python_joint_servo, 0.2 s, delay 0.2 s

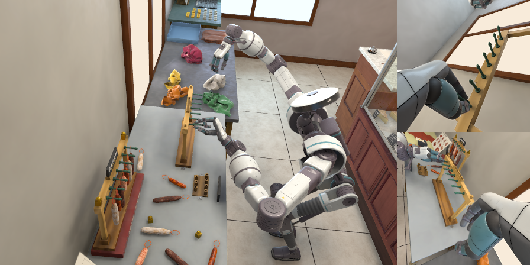R joints -23 107 95 92 115 -89 -19, 657 -454 345, 0 0 -100, 70 72 0, 37, tips 22 29 153, 30 87 155, 6 86 154. L joints 124 54 -92 131 -37 -56 66, 763 62 260, 100 -2 -2, 0 64 -77, 0, tips 22 -47 153, 25 -70 155, 9 -55 79. Torso joints 276. Base. Camera 758 1468 1332, 0 -78 -62, -100 -6 8
right.servo_j([-0.402, 1.861, 1.666, 1.609, 2.013, -1.562, -0.330])
right.gripper.move(0.037)
right.move_thumb(0.022, 0.029, 0.153)
right.move_index(0.030, 0.087, 0.155)
right.move_middle(0.006, 0.086, 0.154)
left.servo_j([2.158, 0.947, -1.600, 2.290, -0.654, -0.980, 1.158])
left.gripper.move(0.000)
left.move_thumb(0.022, -0.047, 0.153)
left.move_index(0.025, -0.070, 0.155)
left.move_middle(0.009, -0.055, 0.079)
torso.move(0.276)
base.move(0.000, 0.000, 0.000)

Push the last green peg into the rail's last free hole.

right.servo_j([-0.398, 1.864, 1.668, 1.604, 2.014, -1.567, -0.329])
left.servo_j([2.187, 0.942, -1.621, 2.275, -0.652, -0.977, 1.176])
left.move_thumb(0.024, -0.057, 0.150)
left.move_index(0.026, -0.059, 0.150)
torso.move(0.273)
